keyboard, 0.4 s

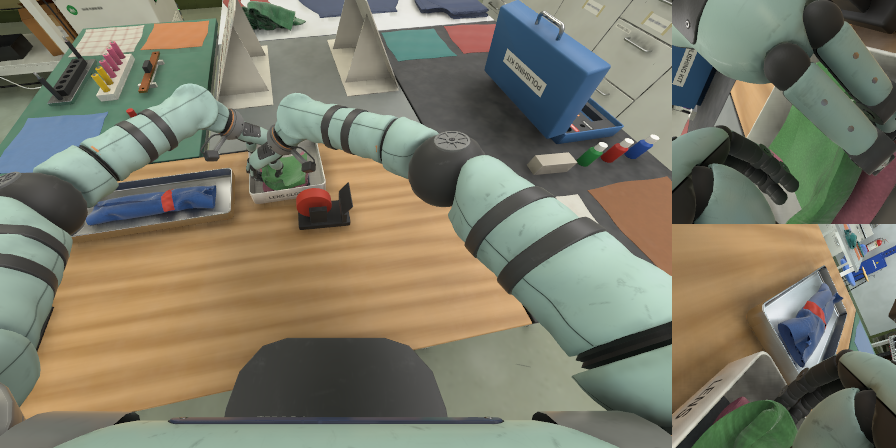R -167 475 425, -5 97 25, -98 0 -21, 27, tips 13 20 104, 18 59 105, 3 59 105. L -182 477 498, -5 97 25, -98 0 -20, 27, tips 12 -20 105, 18 -59 105, 4 -59 105. Base. Head 0 52. Camera 1350, 0 86 51, 100 0 0

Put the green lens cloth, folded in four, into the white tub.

R> a10 r11 s9 j2 L> a13 r11 s7
